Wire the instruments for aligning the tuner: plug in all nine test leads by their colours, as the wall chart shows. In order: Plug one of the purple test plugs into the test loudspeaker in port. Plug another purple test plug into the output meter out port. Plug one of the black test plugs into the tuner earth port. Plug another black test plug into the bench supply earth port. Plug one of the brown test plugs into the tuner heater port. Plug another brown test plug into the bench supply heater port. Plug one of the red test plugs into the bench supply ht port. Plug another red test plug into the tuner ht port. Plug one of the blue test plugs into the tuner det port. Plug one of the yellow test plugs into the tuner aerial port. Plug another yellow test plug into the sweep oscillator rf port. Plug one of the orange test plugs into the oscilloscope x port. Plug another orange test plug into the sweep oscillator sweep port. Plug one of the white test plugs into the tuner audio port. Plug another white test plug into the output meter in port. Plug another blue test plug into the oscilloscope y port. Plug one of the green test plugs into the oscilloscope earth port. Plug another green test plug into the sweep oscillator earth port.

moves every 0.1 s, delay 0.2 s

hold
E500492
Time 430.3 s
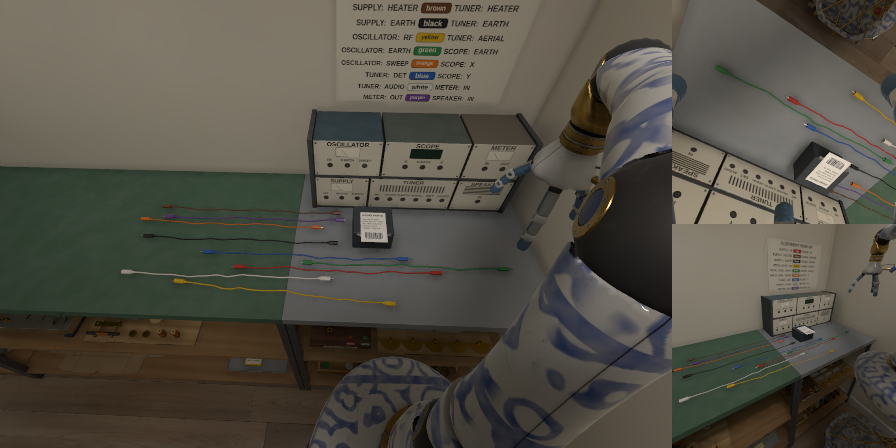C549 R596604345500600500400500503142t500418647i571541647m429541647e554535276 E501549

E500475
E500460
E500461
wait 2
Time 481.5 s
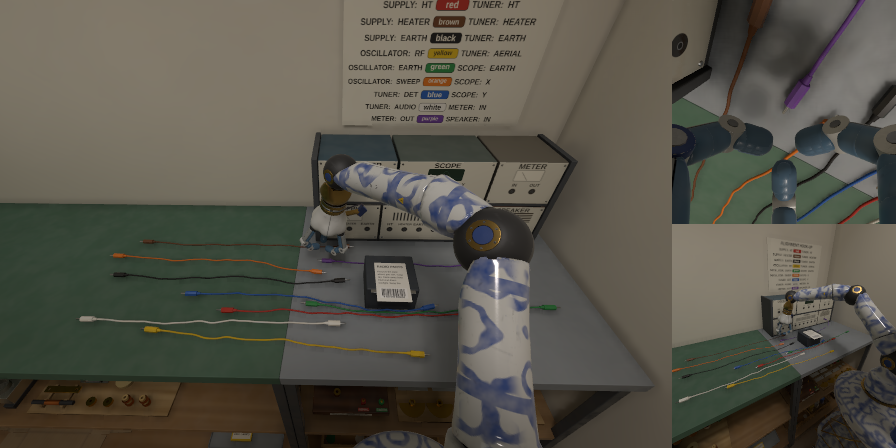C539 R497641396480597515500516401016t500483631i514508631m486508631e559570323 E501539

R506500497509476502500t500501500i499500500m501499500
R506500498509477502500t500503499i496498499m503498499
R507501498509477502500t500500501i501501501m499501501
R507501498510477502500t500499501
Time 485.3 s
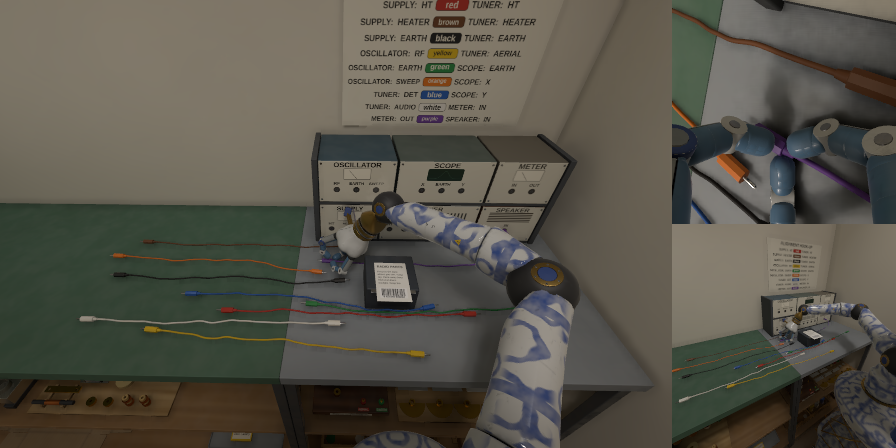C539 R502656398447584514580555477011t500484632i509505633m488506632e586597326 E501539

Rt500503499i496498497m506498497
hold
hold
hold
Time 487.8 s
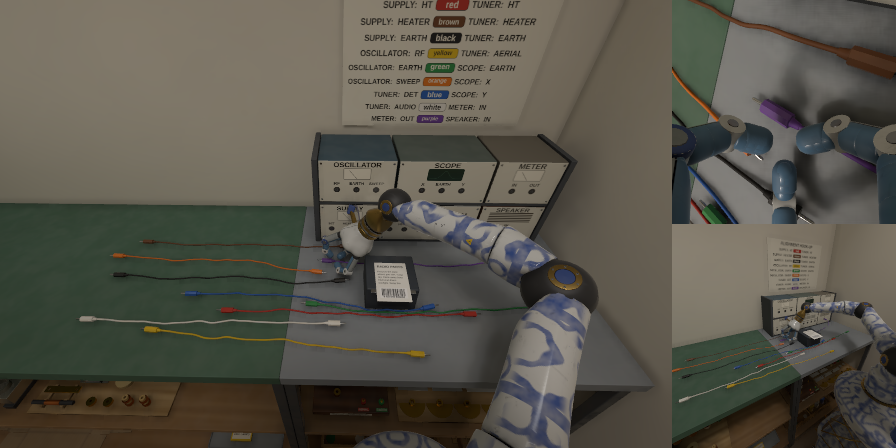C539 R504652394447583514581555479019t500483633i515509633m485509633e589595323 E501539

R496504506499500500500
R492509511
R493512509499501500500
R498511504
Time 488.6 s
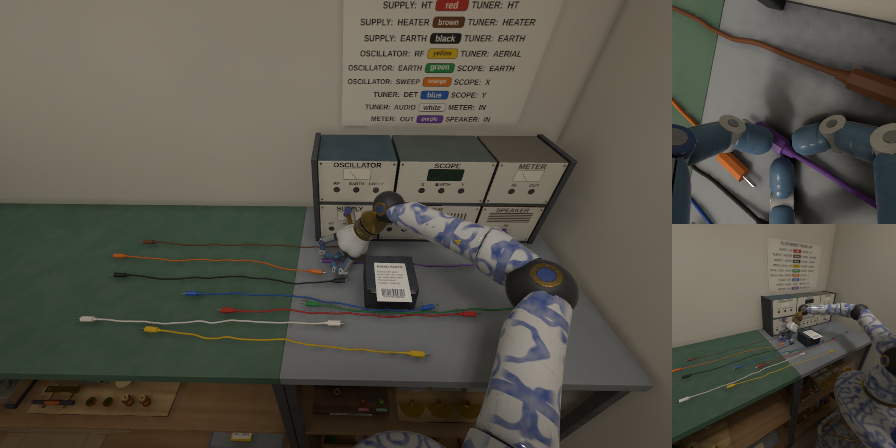C539 R502656398447584514581555478017t500483633i514507632m485507633e586598327 E501539

Rt500500499i495499500
Rt500499500i495498500m505498500
Ri496498500m501500499
Ri498499500
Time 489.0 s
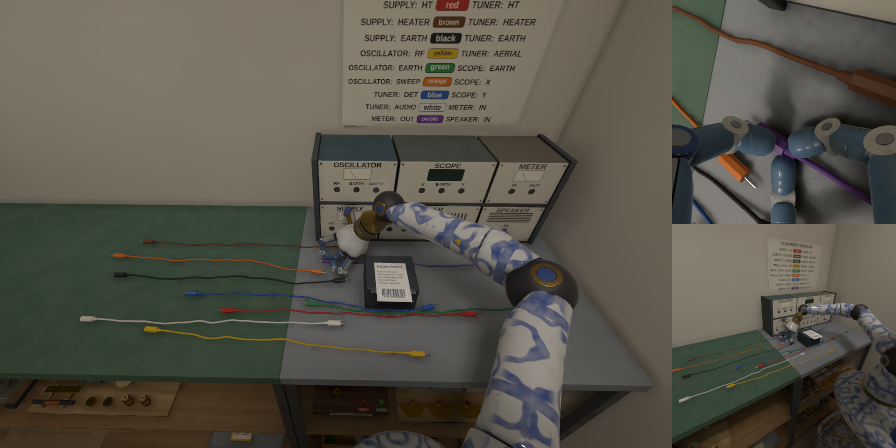C539 R502656398447583513580555478011t500483632i510505633m488505633e586598327 E501539

Rt500503499i497499498m504499498
Rt500504498i495498496m507498496
hold
hold
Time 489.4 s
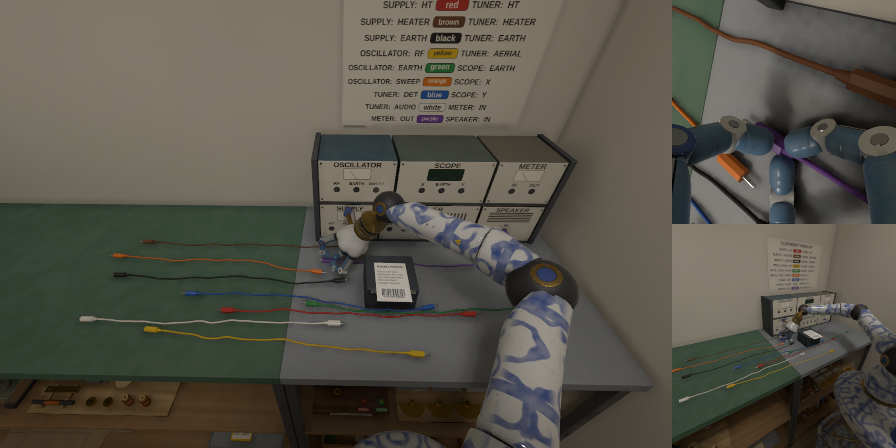C539 R502656398447583513580555478010t500484632i509504633m488505633e586598327 E501539

R499488498501503500500
R500470494501507500500
R504452490501512500500t500502500i495499497m505498497
R510445487501515501500t500502499i494498496m506498496
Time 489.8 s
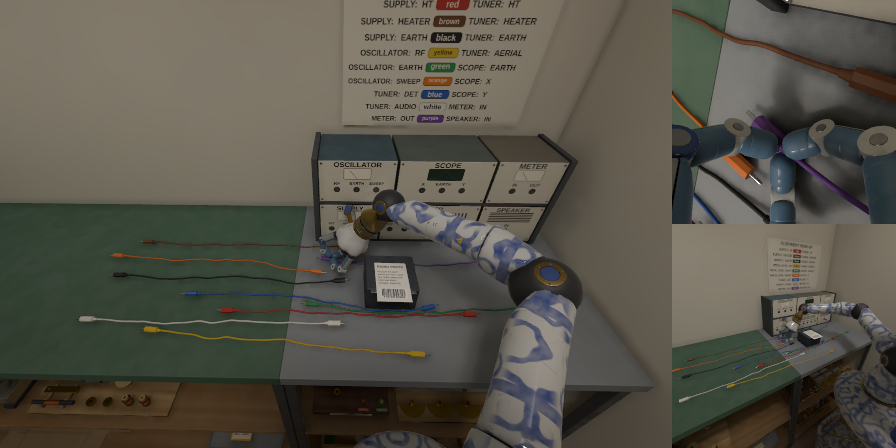C539 R502650397447583517579555474006t500487631i508503632m491504632e587593324 E501539

R527454484501516501500t500503499i493498496m507497496
R546468483501516501500t500503499i492497495m508496496
R557482482501515501500t500503499m509496495
R561491482501514500500t500504499i490496494m510496494
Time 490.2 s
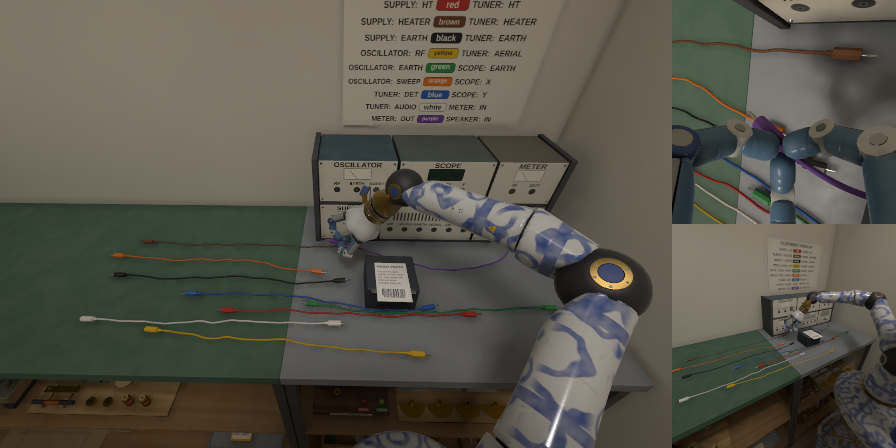C539 R514631391452582531570557457005t500488630i508503632m491504632e594577308 E501539

R562495483500514500500t500504499i489496493m510495493
R563496483500514501500t500504499i488496492m511496492
R563495483501514501500t500504498i487496491m512495491
R563494484501514500500t500505498i486495490m513495491
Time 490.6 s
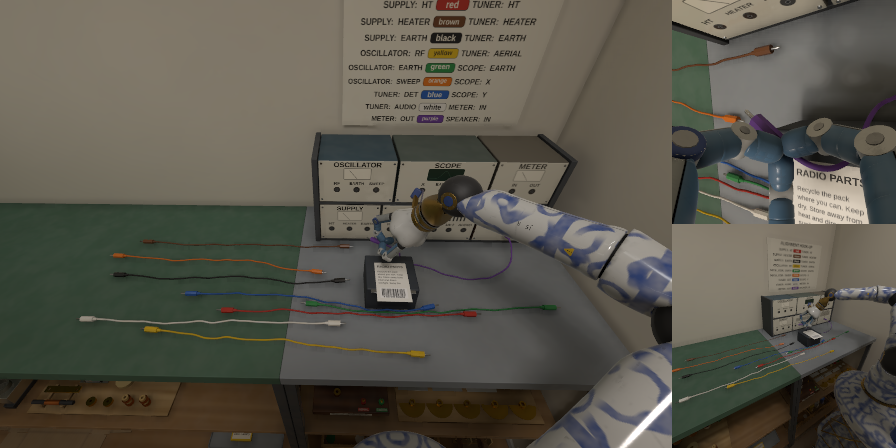C539 R540627383459581542559558444002t500491630i508502633m491502632e606572287 E501539

R563493487500514500500t500505497m514494490
R564493489500515501500t500506497i485494489m515494489
R564491493501515501500t500507496i484494487m516494488
R563489496501514500500m516493487
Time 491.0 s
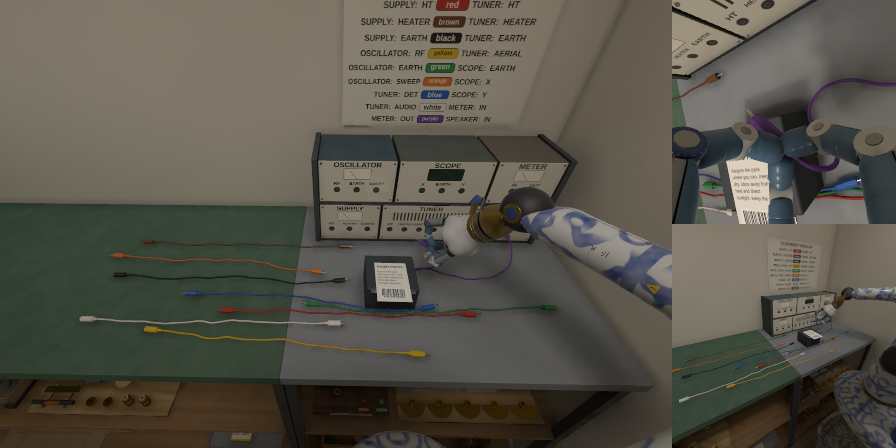C539 R568624378469580551544560434001t500491630i508502633m491502633e612573268 E501539

R563487500501514500500t500508495i482493486m517493486
R563486502501515500500i482492485m518492486e499498489
R563486503501515500500t500509494i481492484m518492485e498497494
R562485503501515500500i480491483m519491484
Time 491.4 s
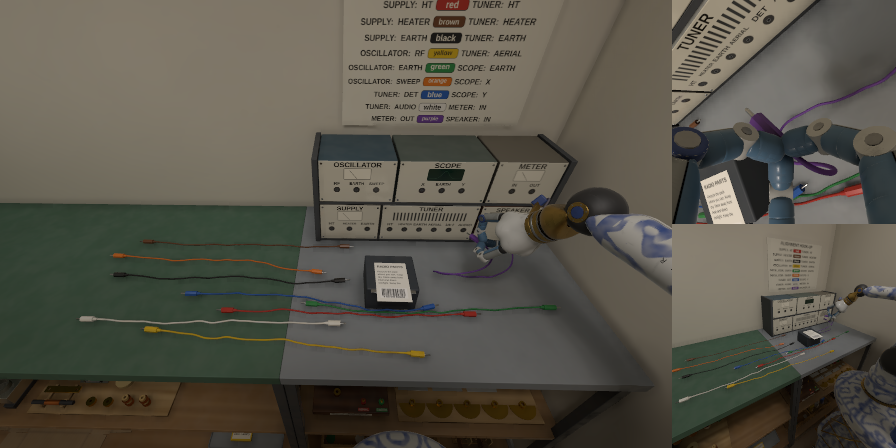C539 R596619377480579558528562427001t500492630i508502634m492502633e613574260 E501539

R563486505501515500500t500510493i479491482m520491483
R560486508501515500500
R549490520501515500500t500511492i478490480m521490481
R536493533502516500500m522490480
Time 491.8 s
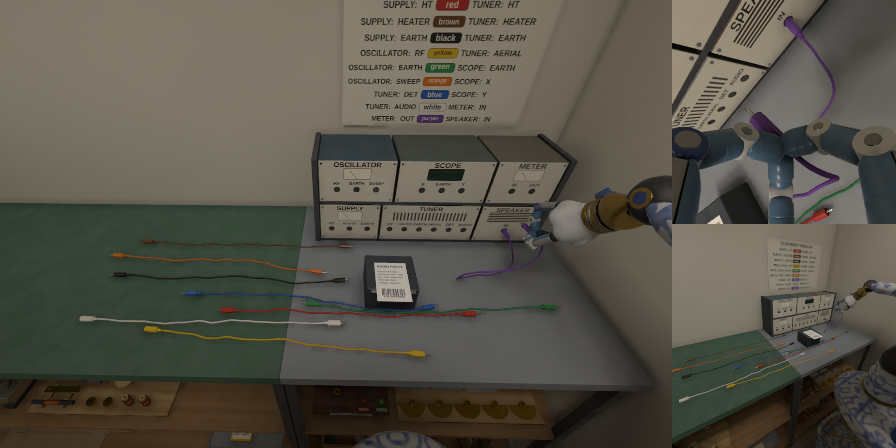C539 R623613379492578562511563423001t500492630i508502634m492502634e614574261 E501539

R520497542502514499500t500512491i477490478m522490479
R508499544501512499500m523489479
R501500540501510499500
R499501532502508499500t500513491i476489478
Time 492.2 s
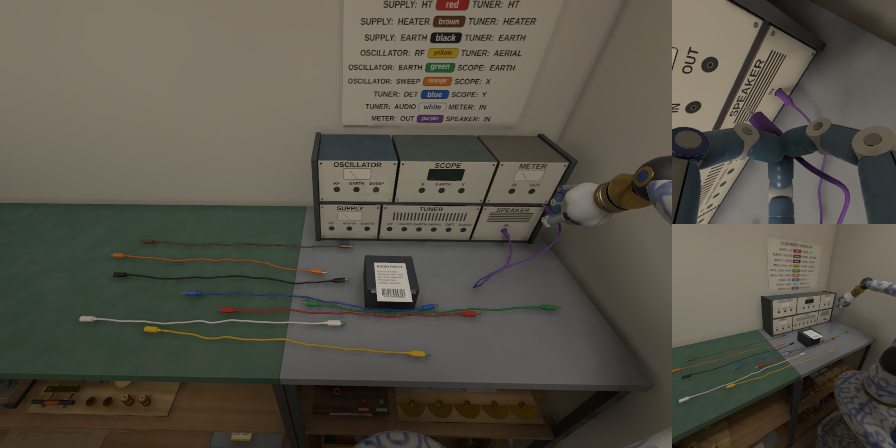C539 R634611395503577563495564423000t500492631i508502634m492502634e611575278 E501539

R499500519m523489478
Rt500513490
Rt500512491i477490479m522490480
Rt500509493i481492484m518492484
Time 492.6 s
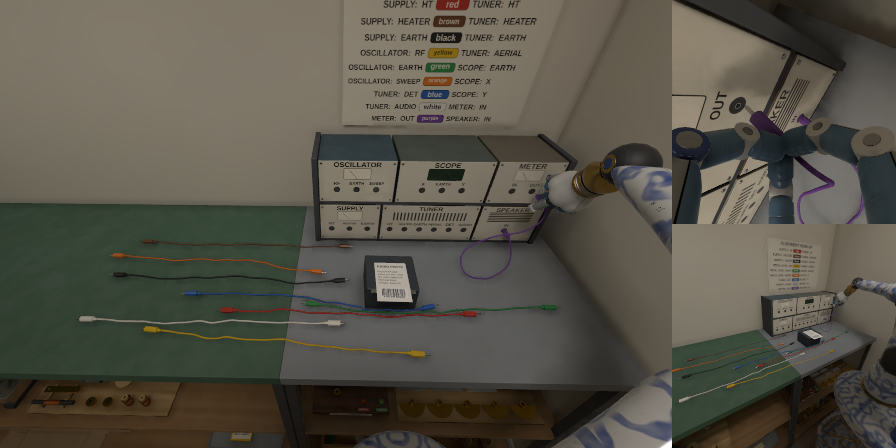C539 R634611404508576564490565424000t500492631i508502634m492502634e608575286 E501539

hold
hold
hold
R499500501500498500500t500509494
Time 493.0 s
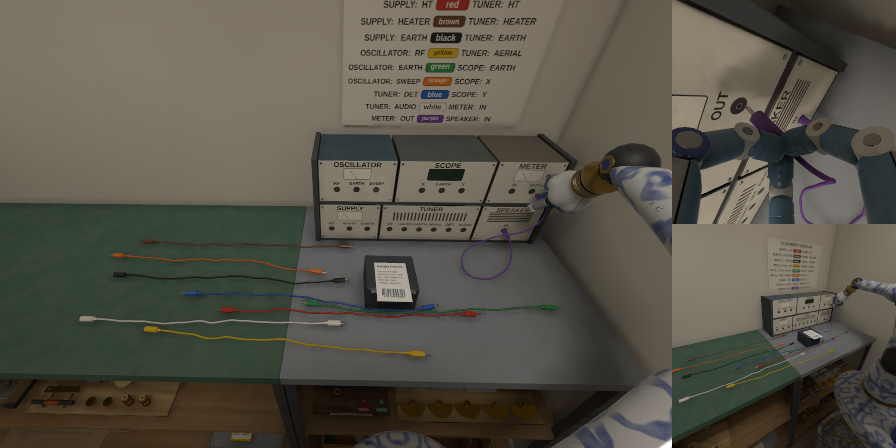C539 R634611404509576564490565424000t500492631i508502634m492502634e608575286 E501539

R500500502500495500500
R500500502500494500500
R500501501500495500500
R500500501
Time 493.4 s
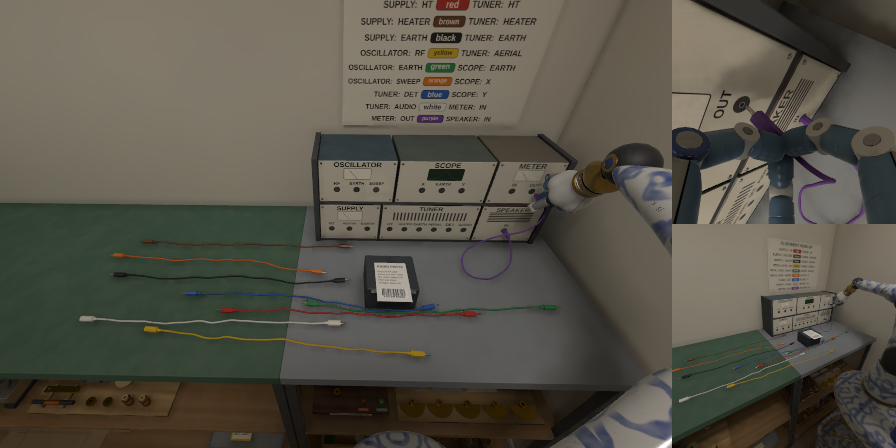C539 R634611404505576565495565424000t500492631i508502634m492502634e609577287 E501539

R500500502
R500500504
R500500505
R500500506
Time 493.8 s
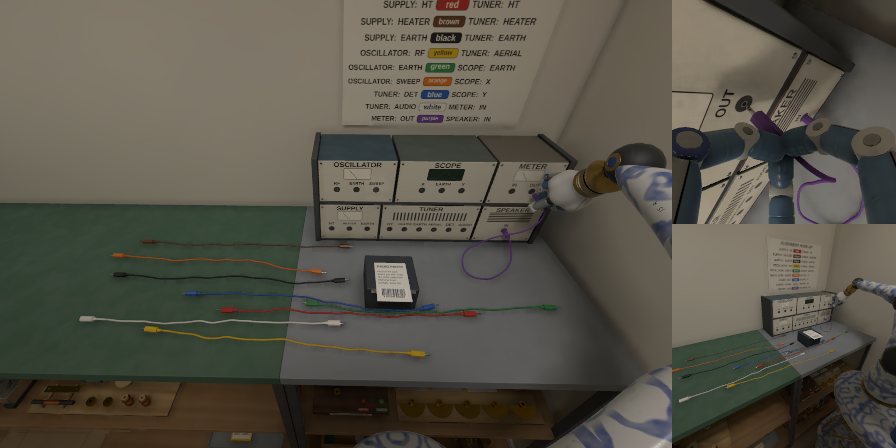C539 R634611405504576565496565424000t500492631i508502634m492502634e609578288 E501539

R500500507
R500500509t500510493i480491483m519491483
R500500511t500511492i478490480m521490481
R500500511t500512491i477489478m523489479
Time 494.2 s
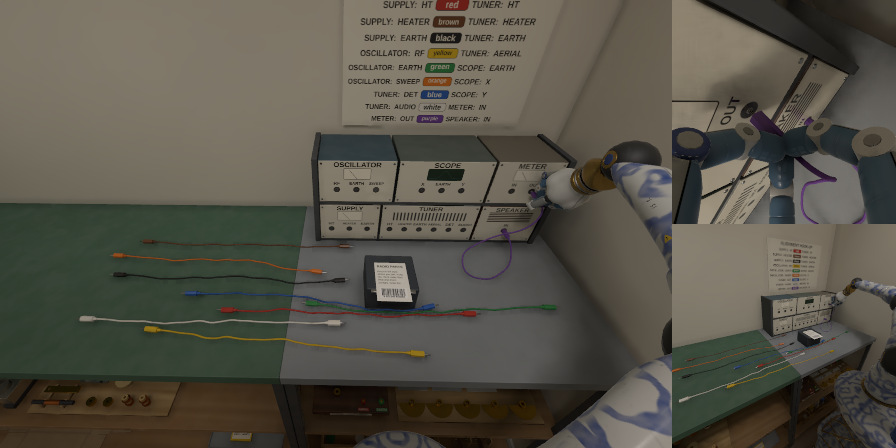C539 R634612408503576565496565424000t500493631i508502634m492503634e609579291 E501539

R499501512t500512490i476488476m524488477
R499501510m524487477
hold
R500502504
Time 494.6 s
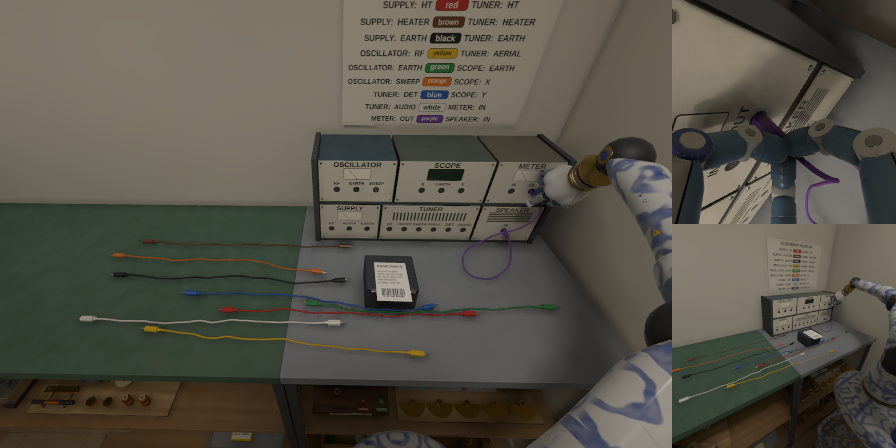C539 R634611411504576564496564424000t500494631i508504634m492504634e607580295 E501539

R499502500
R499502500
Rt500512490i475487476
hold
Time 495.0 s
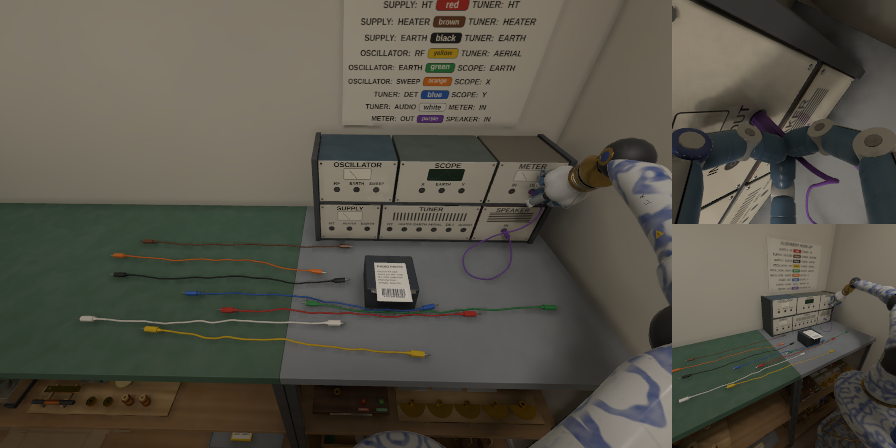C539 R634611410504576565496565424000t500494631i508503635m492503634e608580293 E501539

hold
R500500500
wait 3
Rt500512491i477488478m523488478
Rt500505495i486494486m514493486
R500501501t500495500i499501495m500501495
Rt500490502i506506498m493505498
Rt500489503i507507499m493506499
Rt500490503i507506500m493506501
Ri504502501m497502501
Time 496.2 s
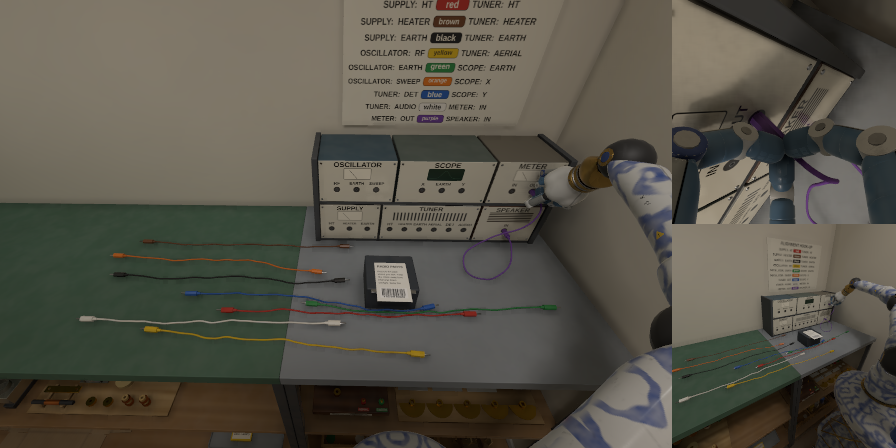C539 R634612410504576565496565424008t500488631i510505632m489505632e608580293 E501539

Rt500499500i501500500
Rt500502499
Rt500502500
R499497495
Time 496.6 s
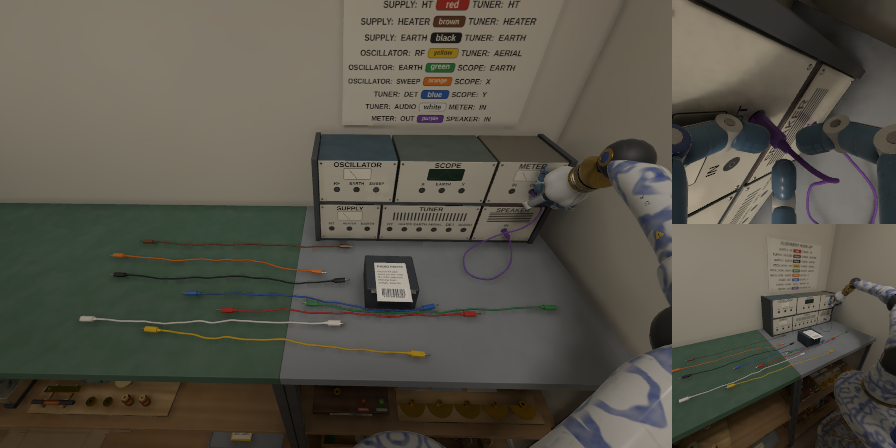C539 R634612410504576565496565424020t500481633i515509632m485509633e608580293 E501539

R499489486500502500500t500501500
R499485473500506500500
R497489456500511501500
R488496449499516502500
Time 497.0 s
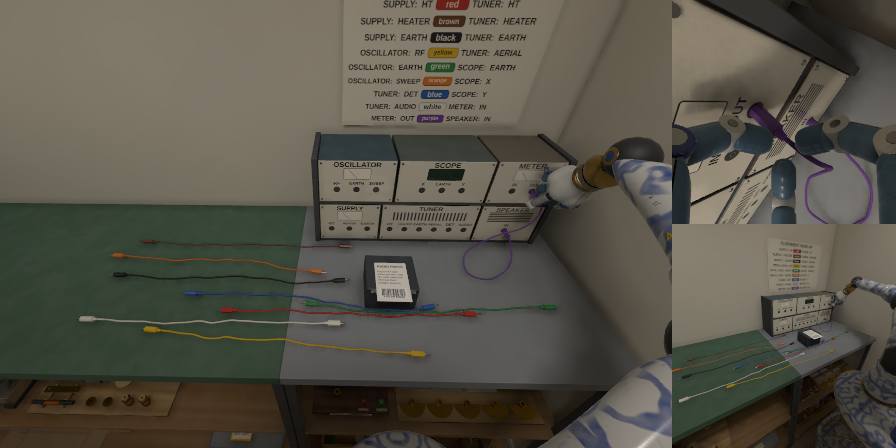C539 R634608403507576565493565424019t500483633i515509632m485509633e608575286 E501539

R468502456498519502500
R451508471498519502500
R442510485498518502500
R439510495497516502500
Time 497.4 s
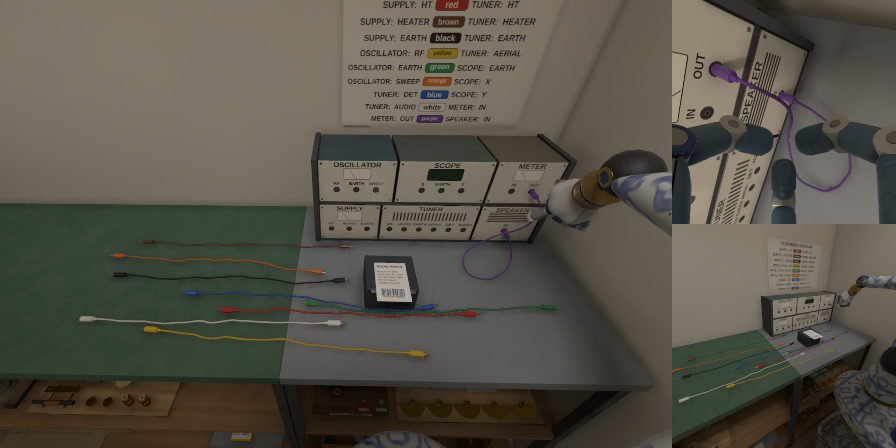C539 R622608385522576561472565429019t500483632i515509632m485509633e597556267 E501539

R437510499498515501500
R437510499498515501500
R437509499498515502500
R438509500499516502500
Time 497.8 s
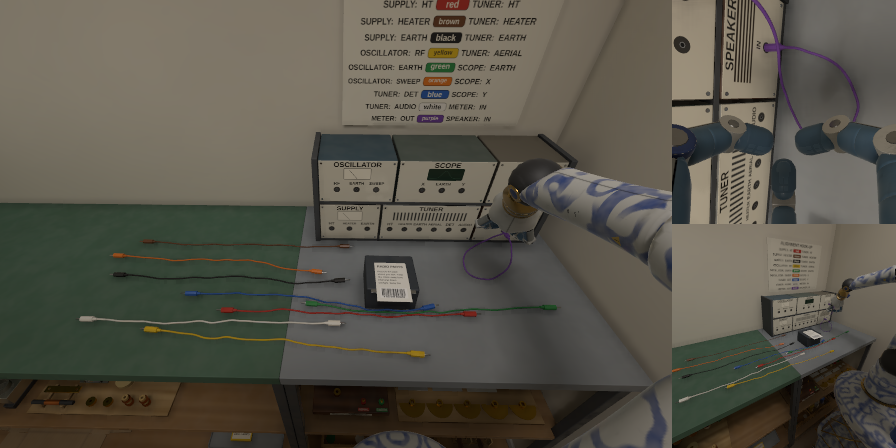C539 R595613384535578552455563437019t500483632i515509632m485509633e573543272 E501539

R438509500499516501500
R438509500498515501500e489506530
R438509500499515502500e492510536
R438509500499515502500e489514541
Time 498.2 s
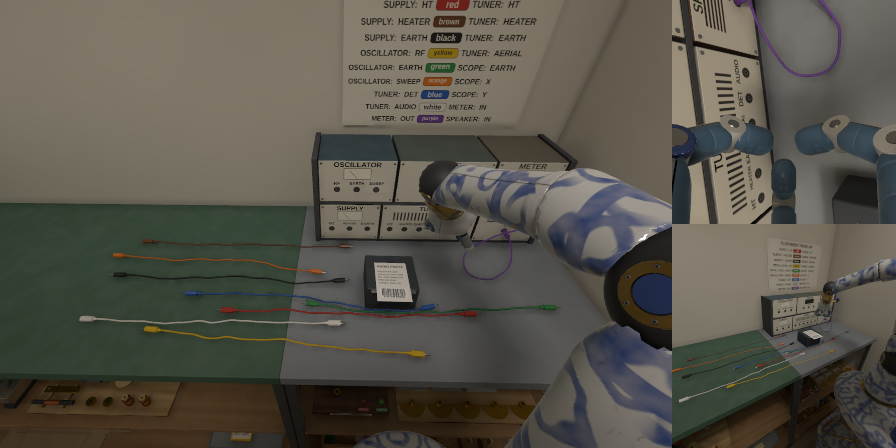C539 R569617383544579542440561448019t500483632i515509632m485509633e563542283 E501539

R437510500499515501500e484517545
R437510500499516501500
R437510500499515502500
R437510500499515502500
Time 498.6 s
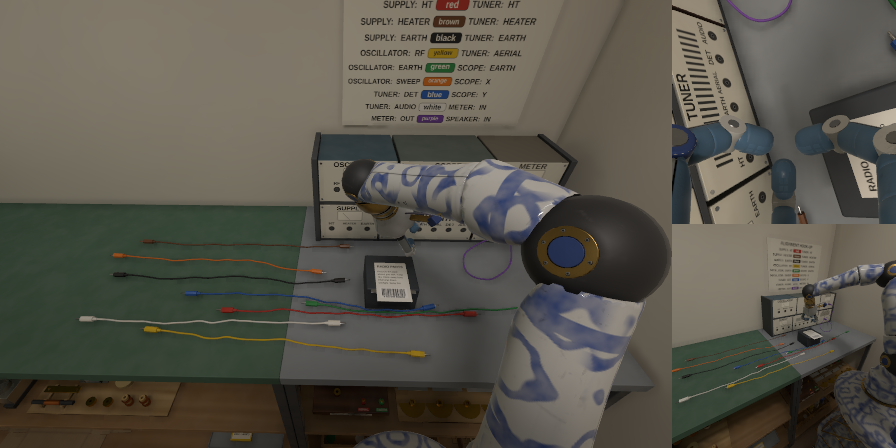C539 R542621383552580530429560463019t500483632i515509632m485509633e556549301 E501539

R438511500499515501500
R441515500499515501500
R448524500499516501500
R459534501499517501500
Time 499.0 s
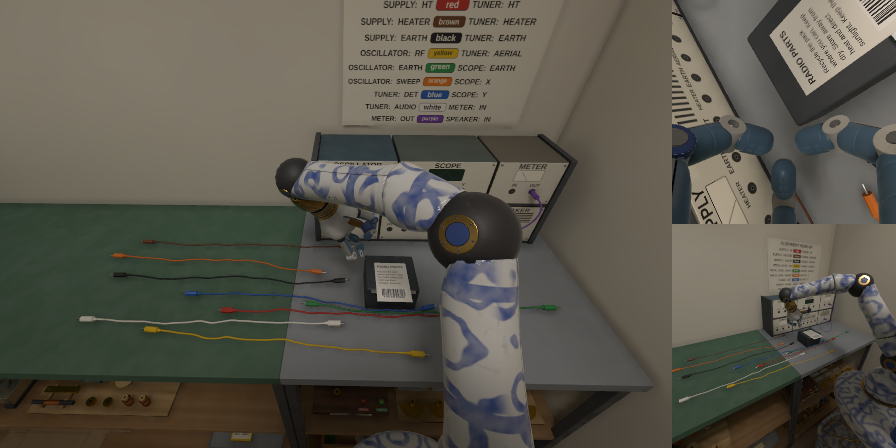C539 R515626382556582516421558480019t500483632i515509632m485509633e539561317 E501539

R475544501499516501500e476538524
R489546501500513502500
R497538501500509502500
R499525500500506501500
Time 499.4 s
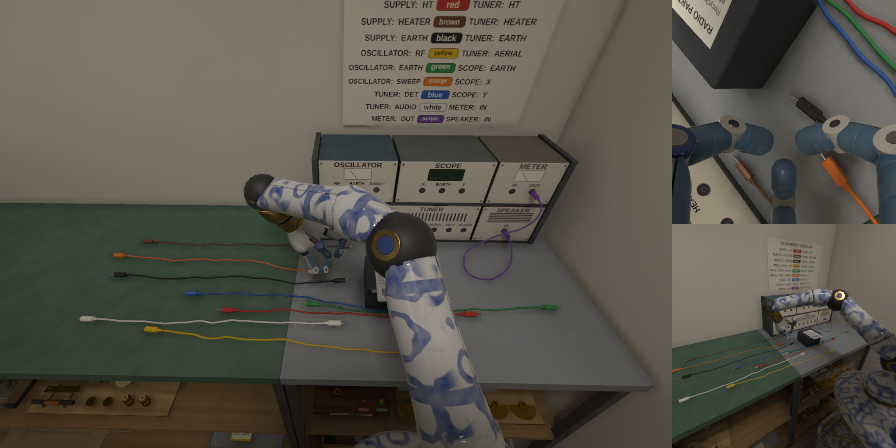C539 R503644382557582501418557499019t500483632i515509632m485509633e527577328 E501539

R500512500
hold
hold
hold
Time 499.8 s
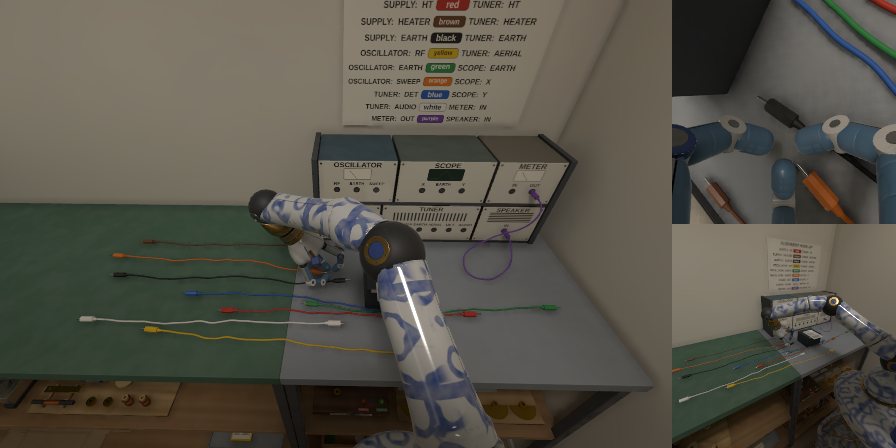C539 R502651382556583498417556503019t500483632i515509632m485509633e526581330 E501539

hold
R505506496500503500500
R509512492500505500500
R508514494
R503512497500502500500
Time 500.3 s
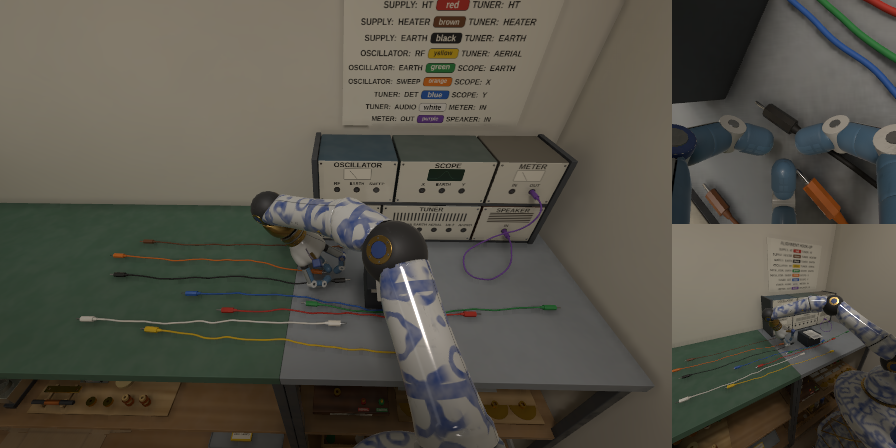C539 R504653380556583496418556506019t500483632i515509632m485509633e527581330 E501539

R501508499
R501504500499500500500t500502500i498500501m503499500
Rt500505500i496500501m505499500
Rt500499500i496500501
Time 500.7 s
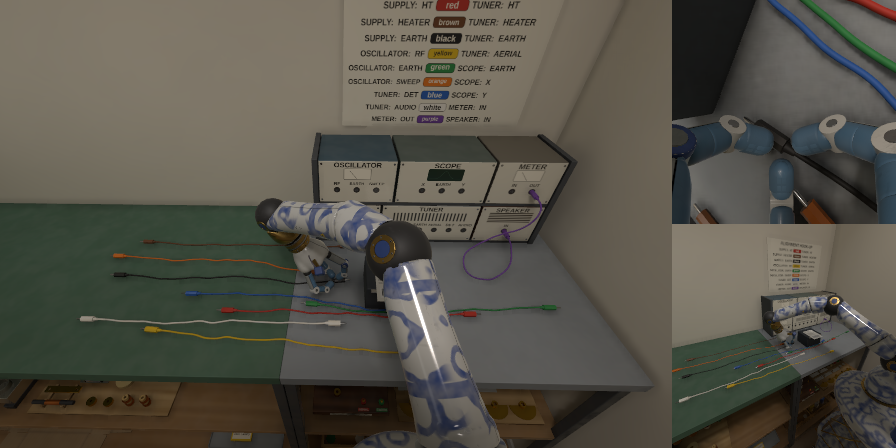C539 R505656380556583495417556508017t500483632i515506631m485507632e528581331 E501539

Rt500499500i495499500m505499500
Ri496499500m505498500
Ri495499500
Ri499501500m501501500
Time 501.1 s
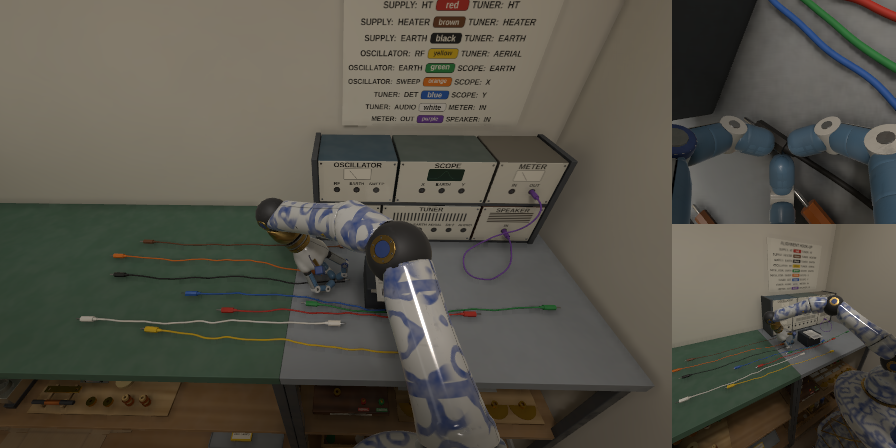C539 R505656380556583495417556507011t500483632i511504632m489504633e528581331 E501539

Rt500503499i496500498m504500497
Rt500504498i495499496m506499496
Ri495499497
hold
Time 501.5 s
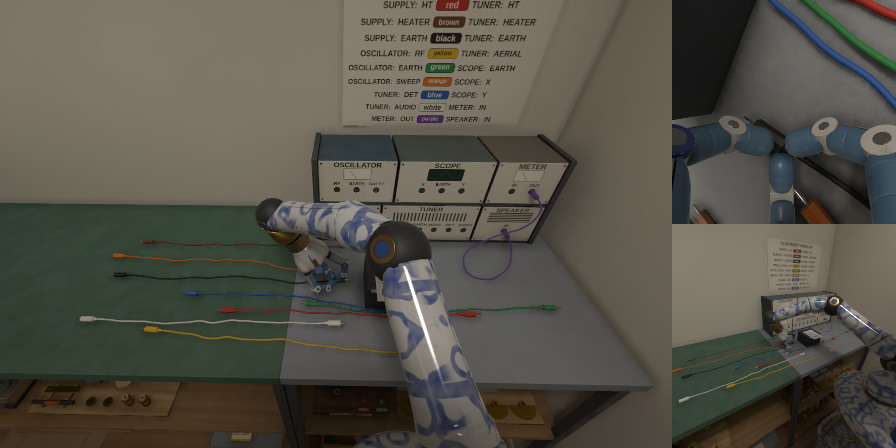C539 R505656380556583495417556507010t500484632i510504632m490504633e528581331 E501539

hold
R501488499501495500500t500502500
R502472499502489500500
R503454500503483501500t500502500i495499497m505498497
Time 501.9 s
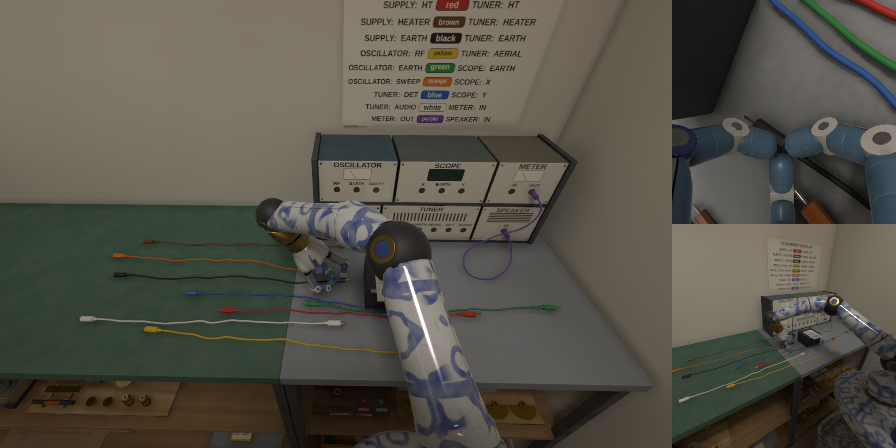C539 R505654380556583497417556505006t500486630i509504632m491504632e529580329 E501539

R506447502503479502500i494498497m506498497
R518450509504476501500t500503499i493497496m507497496e529464474
R530459518505476501500t500503499i492497495m508497495
R542472523504476501500t500504498i491496494m509496494
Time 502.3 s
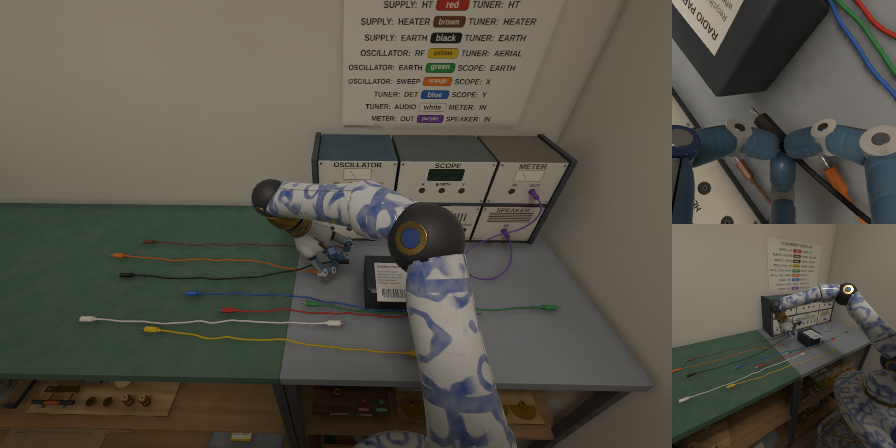C539 R509634382552584518418554483005t500488630i509504632m491504632e538564320 E501539

R551482524504477501500i490496493m510496493
R557488520504477502500t500503499i490496493m510496493
R559490515504477502500t500503499i489496493m511496493e545481462
R560490509504478502500i488496492m512496492e543485460
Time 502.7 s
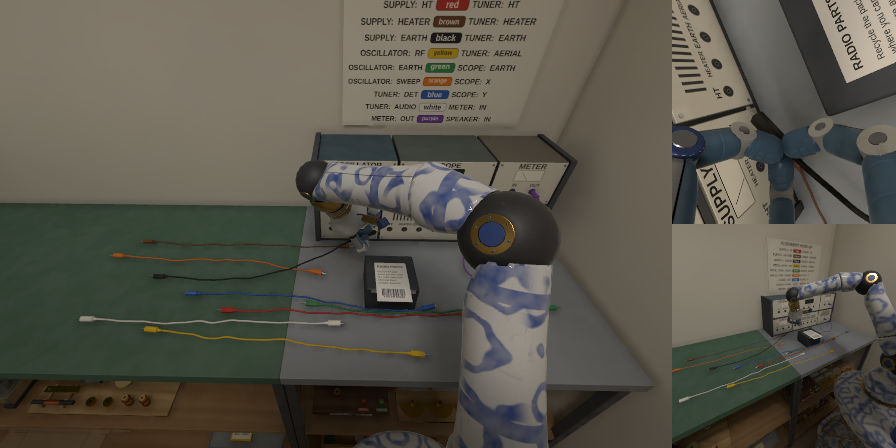C539 R530625392539583539427554458002t500491629i509502632m492502632e555553307 E501539

R561493507504478502500t500504498i487495491m513495491e541490460
R559499507504477502500t500505498i486495490m514495490e543498465
R553507509505476502500t500506497m514494489e547509475
R539520511505477502500i485494489m515494489
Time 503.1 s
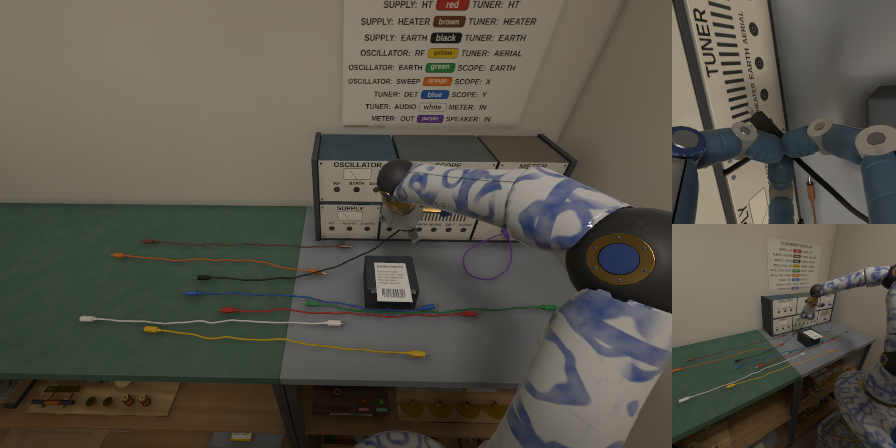C539 R555622397521581554444555439001t500491629i509502633m492502632e574549291 E501539

R525532512504479502500t500507496i484494487m516493487
R513539512504481502500i483493487m517493487
R505541511503484502500t500508495i482493486m518492486
R501536510502487502500i482492485m518492485
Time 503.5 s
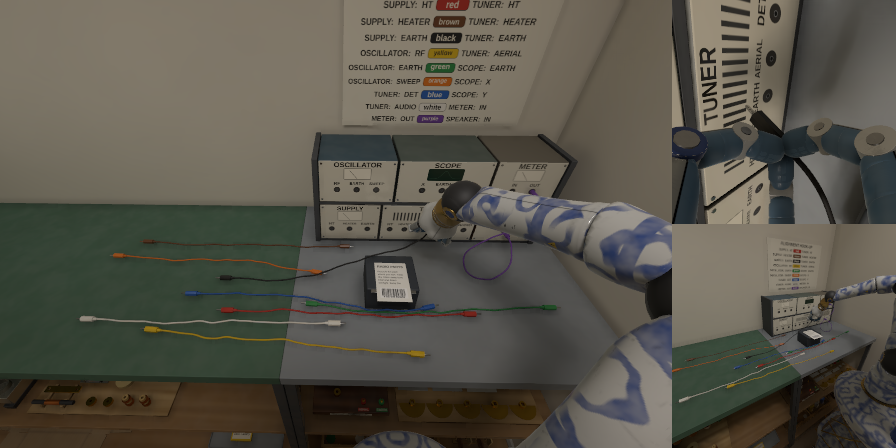C539 R566634402500578563464558427001t500492630i508502633m492502633e592560289 E501539

R500529508502490501500t500509494i481492484m519491484
R500516504502494501500t500510494i480491483m520491483
Rt500510493i480491482m520491482
R500501500500500500500t500511492i479491481m521490481
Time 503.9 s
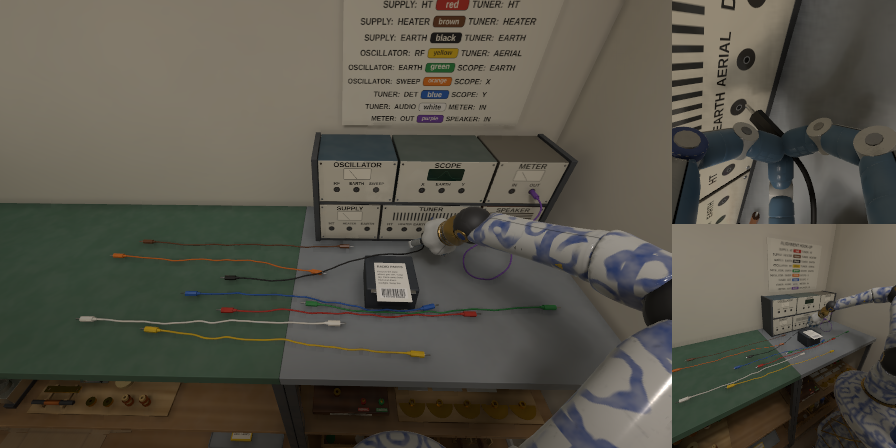C539 R566646405488576564474560424001t500492630i508502634m492502634e600569293 E501539

R500500500t500512492i478490480m522490480
Rt500512491i477490479m523489479
Ri477489478m523489478
R500500501501498500500t500513491
R499499501502495500500
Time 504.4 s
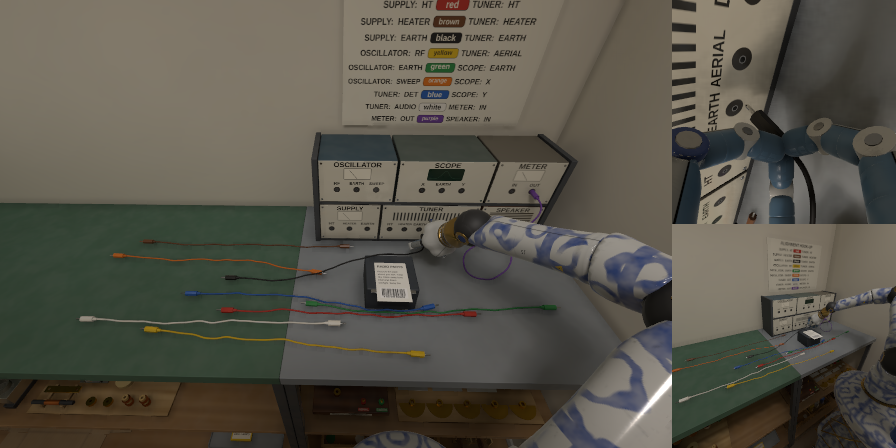C539 R566646405488576564474560424000t500492631i508502634m492502634e600569293 E501539

R499499502502494500500
R500499502502494500500t500513490
R500499502502496500500i476489477m524488477
R500500501
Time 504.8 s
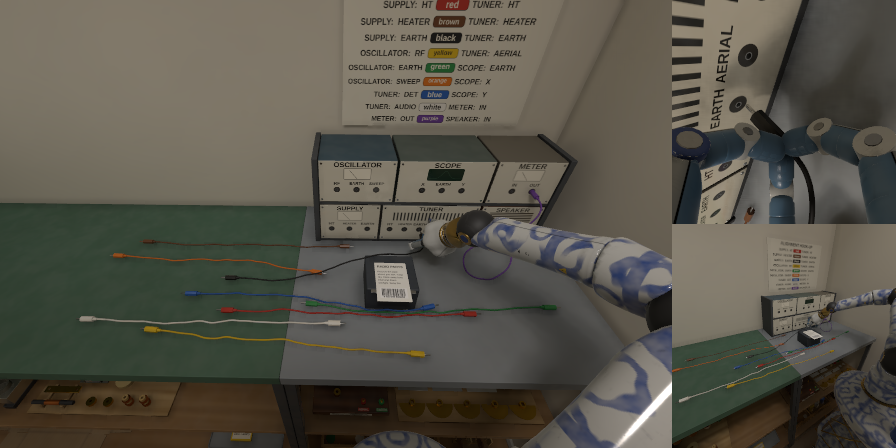C539 R566646406484574565480562424000t500493631i508502634m492502634e603573293 E501539

R499500503
R500500505
R500500506
R500500507
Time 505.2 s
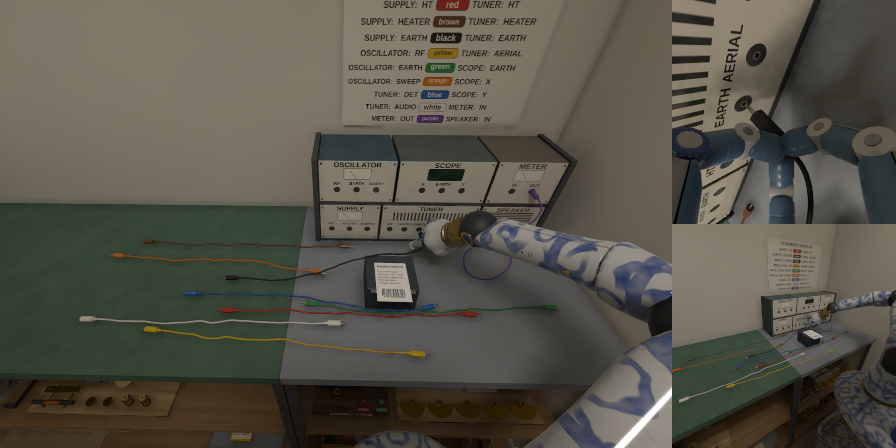C539 R566645407482573566482563425000t500492631i508502634m492502634e604574294 E501539

R500500508
R500500510
R501500510
R501500512
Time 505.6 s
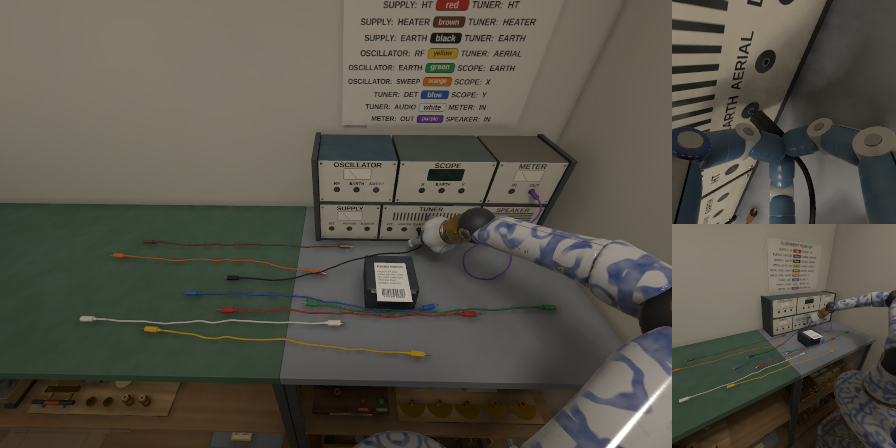C539 R566646409482574565482563424000t500493631i508503634m492503634e603576296 E501539

R500500512i476487477
hold
R500501505
R500501501
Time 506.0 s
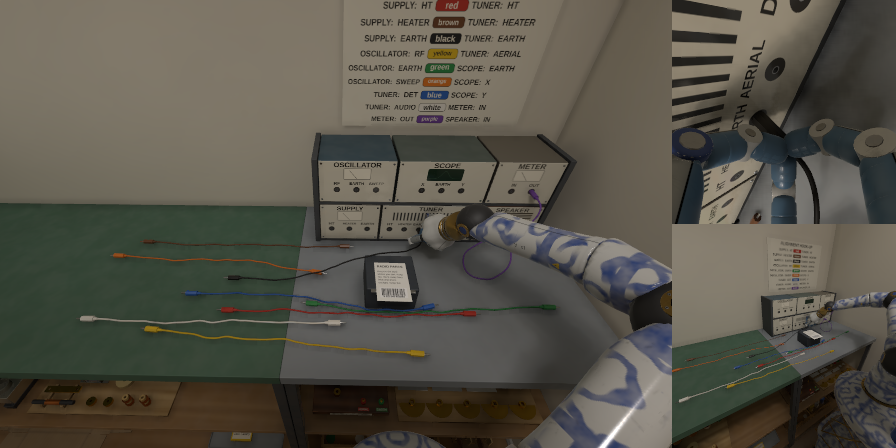C539 R566645412482574565482563424000t500494630i508504634m492504634e603577298 E501539

R500501500
hold
R500501501
hold
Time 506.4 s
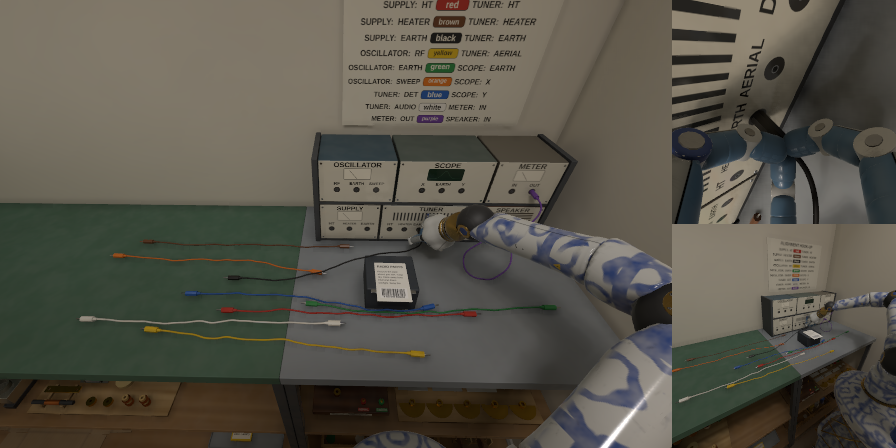C539 R566645411482573566482563424000t500494630i508503634m492503634e603576297 E501539

R500500500
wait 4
Rt500511491i478489479m522489479
R500501501t500503497i489495489m511495489
Rt500493501i502503496m498502496
Rt500490502i507506498m493505498
Rt500489503i507507499m492506499
Rt500490503i506505501m493505501
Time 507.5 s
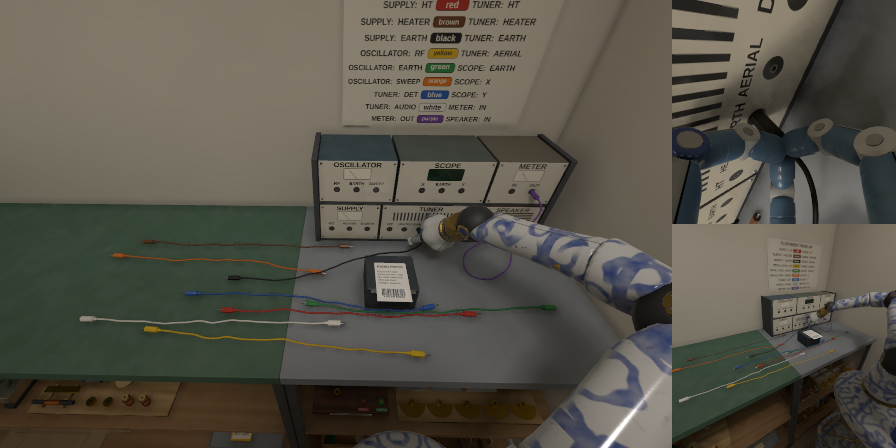C539 R566645411482573566482563425003t500491630i509503632m491503632e603576296 E501539

Rt500495502i502501501m497502501
Rt500500501
Rt500502500
Rm501500500
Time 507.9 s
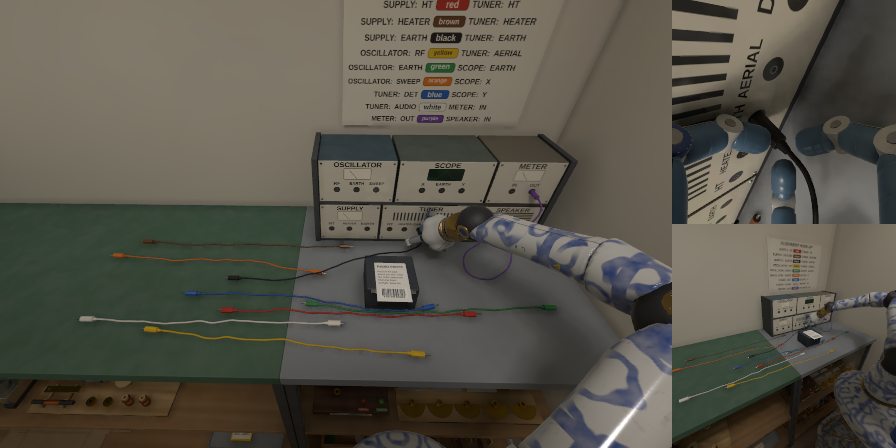C539 R566646411482573566482563425020t500481633i515509633m484509633e603576297 E501539

R500493497500499500500
R500481491500498500500
R500467488500493499500t500501500
R500453488501486497500
R492450488501481497500
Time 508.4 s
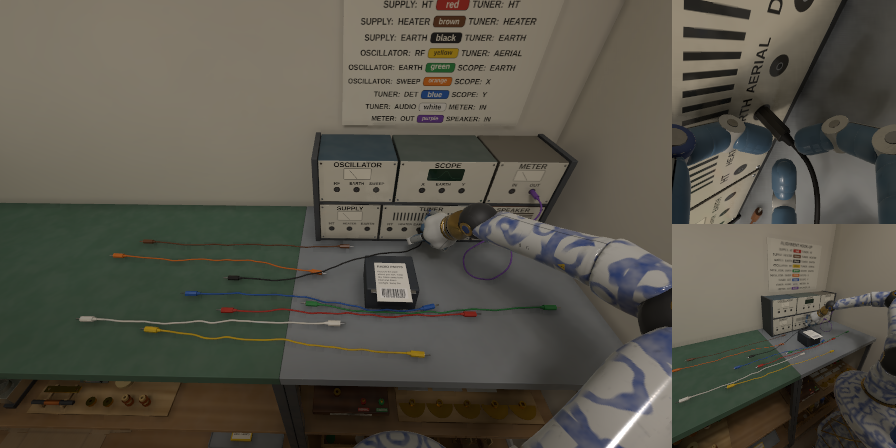C539 R566640408481573565484563424019t500482633i515508633m485509632e605575292 E501539

R477456486501477497500
R461472486501477496500
R450492487501480496500
R443506488501482497500
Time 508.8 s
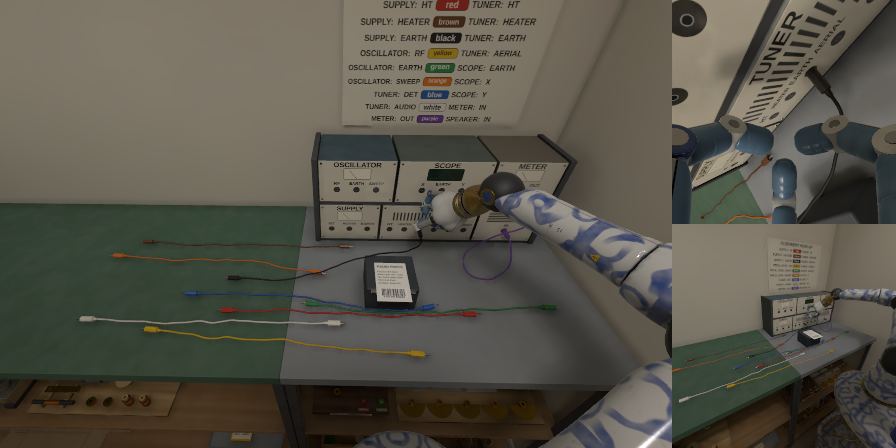C539 R559621403467574559509565424018t500483633i515508633m485509632e608578290 E501539

R441511489501482498500
R441511489501483498500
R442511488501483497500
R442511488501483497500
